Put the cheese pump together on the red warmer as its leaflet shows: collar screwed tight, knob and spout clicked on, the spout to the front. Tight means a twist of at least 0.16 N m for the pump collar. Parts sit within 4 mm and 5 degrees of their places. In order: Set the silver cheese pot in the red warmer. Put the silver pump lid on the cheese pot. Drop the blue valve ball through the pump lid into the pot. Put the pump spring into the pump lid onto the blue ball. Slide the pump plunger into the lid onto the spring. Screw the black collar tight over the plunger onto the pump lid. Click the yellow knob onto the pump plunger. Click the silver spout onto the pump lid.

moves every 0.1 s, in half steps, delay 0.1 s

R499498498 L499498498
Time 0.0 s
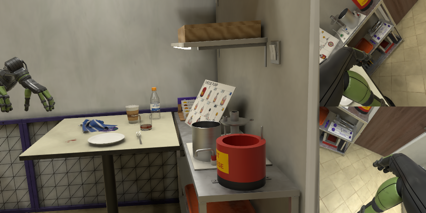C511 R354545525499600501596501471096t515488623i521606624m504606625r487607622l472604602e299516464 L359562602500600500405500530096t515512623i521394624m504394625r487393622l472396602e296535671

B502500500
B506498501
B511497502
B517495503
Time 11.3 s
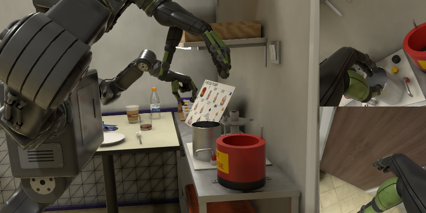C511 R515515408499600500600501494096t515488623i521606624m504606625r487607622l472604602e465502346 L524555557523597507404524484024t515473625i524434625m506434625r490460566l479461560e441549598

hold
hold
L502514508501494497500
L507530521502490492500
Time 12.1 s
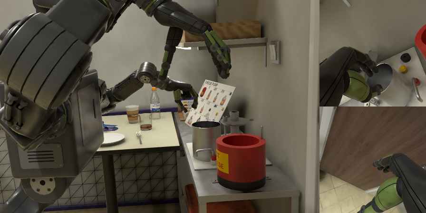C511 R515515408499600500600501494096t515488623i521606624m504606625r487607622l472604602e465502346 L527565565532594512410534473024t515473625i524434625m506434625r490460566l479461560e434561595

L506558528505484484500e461540474
R499500498 L502542512505490488500
L501522502502494495500
hold
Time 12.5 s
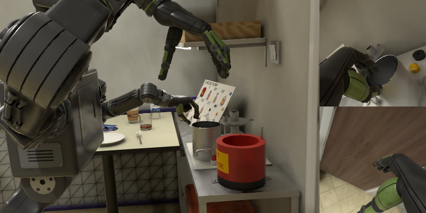C511 R515515408499600500600501494096t515488623i521606624m504606625r487607622l472604602e465502346 L530578573542589519419546464024t515473625i524434625m506434625r490460566l479461560e425571589

hold
hold
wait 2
L501498502
hold
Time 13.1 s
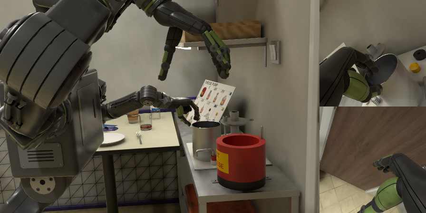C511 R515515408499600500600501494096t515488623i521606624m504606625r487607622l472604602e465502346 L530579572542589519420546463024t515473625i524434625m506434625r490460566l479461560e425571589

L500498500
hold
hold
L502516499502500499500
L504534498
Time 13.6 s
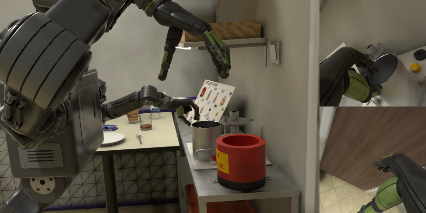C511 R515515408499600500600501494096t515488623i521606624m504606625r487607622l472604602e465502346 L530579573542589520420546463024t515473625i524434625m506434625r490460566l479461560e425571589

L502540499501500497500
L500536500
L499522498500500500500
hold
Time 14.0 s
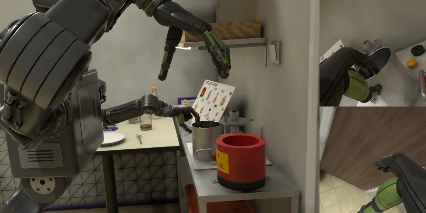C511 R515515408499600500600501494096t515488623i521606624m504606625r487607622l472604602e465502346 L530587573543588520420547463024t515473625i524434625m506434625r490460566l479461560e422576586

L500500500
Lt500494500i500505500m500505500
L500498500
Lt500494500i500505500m501505500
Lt500495500i500505500m501505500
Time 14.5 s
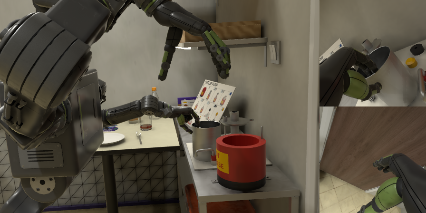C511 R515515408499600500600501494096t515488623i521606624m504606625r487607622l472604602e465502346 L530588573543588520420547463014t515468625i524438625m506438625r490460566l479461560e422576585

Lt500495500i500505500m500505500
Lt500495500i500505500m500506500
Lt500495500i500500499m500500499
Lt500495500i500499500
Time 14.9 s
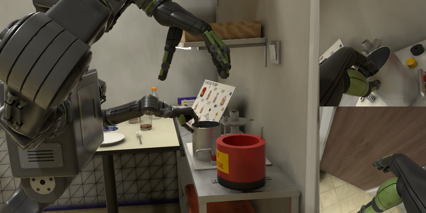C511 R515515408499600500600501494096t515488623i521606624m504606625r487607622l472604602e465502346 L531588573543588520420547463004t515462625i524442626m507443626r490460566l479461560e422576585

Lt501491497i499506498m499507497r500500499
Lt503475487i497517494m498518492r500500497l500500498
Lt506460474i495525488m498525486l500500497
Lt507456470i494525488m499525485r500500497
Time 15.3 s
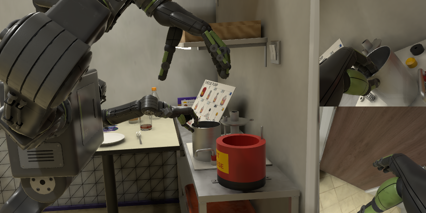C511 R515515408499600500600501494096t515488623i521606624m504606625r487607622l472604602e465502346 L530588573543588520420547463000t515459624i524445625m504444625r490460564l479461558e422576585

L499494498r500500497l501499497
L499478498t507458472r500500497e506486511
L501456497t507458471r500500497l501499498
L507430492m498524484r500500497l500500498
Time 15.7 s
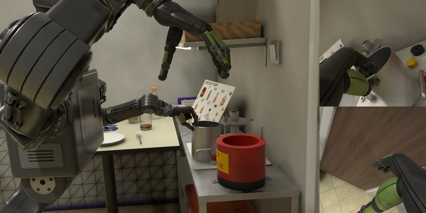C511 R515515408499600500600501494096t515488623i521606624m504606625r487607622l472604602e465502346 L530584573542588520420547463000t515458623i524445625m506444626r490460560l479460555e424573587

L514408483501500497500
L520402469m498525484r500499498l500500498e571436539
L523408454e582406542
L521424450501498497500e575388537
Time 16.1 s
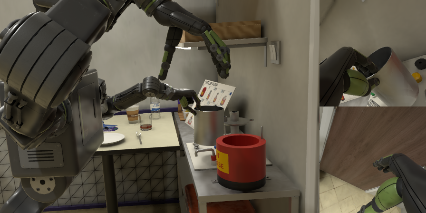C511 R515515408499600500600501494096t515488623i521606624m504606625r487607622l472604602e465502346 L534567568543588520420547463000t515458623i524445625m506444626r490460558l479460552e434565593

L515438453i494524487r500499499l500499499e558378528
L512446455
L510452456501498497500
L511460453t507459472r499499499l500499499e539328476
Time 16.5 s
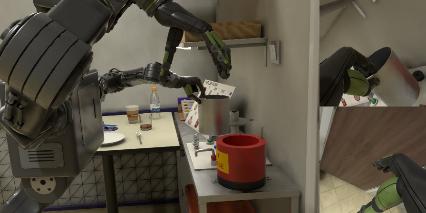C511 R515515408499600500600501494096t515488623i521606624m504606625r487607622l472604602e465502346 L537555558543588520421548462000t515458623i523445625m506444626r490459557l478459551e448537599

L513466448502500499500e548370463
L518468436e558392452
L525468420501500497500
L531472406
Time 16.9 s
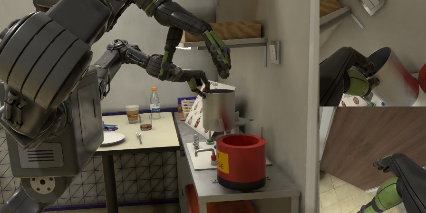C511 R515515408499600500600501494096t515488623i521606624m504606625r487607622l472604602e465502346 L541549546543588521421548462000t515458623i523445625m506445626r490458556l478458551e458505591

L532482396501498497500
L533490398e591446403
L531498401501500497500e591490421
L526504418e582514437
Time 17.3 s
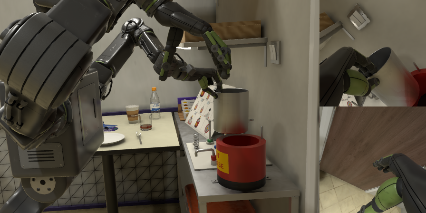C511 R516515407499600500600501494096t515488623i521606624m504606625r487607622l472604602e465502346 L548546523543587522422549461000t515458623i523445625m506445626r490458556l478458551e478486570

L517510443501500497500e557514453
L510508467e532506467
L502502487e512500484
hold
